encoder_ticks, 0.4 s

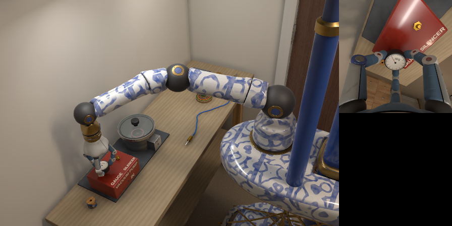R joints -11 76 70 53 -66 83 -126, 566 360 120, -1 1 -100, -100 -9 1, 43, tips 0 -29 146, 25 15 146, -26 15 146. Torso joints 566. Base. Camera -144 919 1066, 44 -63 -64, -86 -51 -9
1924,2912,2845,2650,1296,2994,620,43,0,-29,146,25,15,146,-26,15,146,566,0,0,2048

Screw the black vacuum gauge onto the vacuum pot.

1922,2917,2841,2647,1295,2990,619,28,0,-14,140,5,3,138,-7,4,137,566,0,0,2048
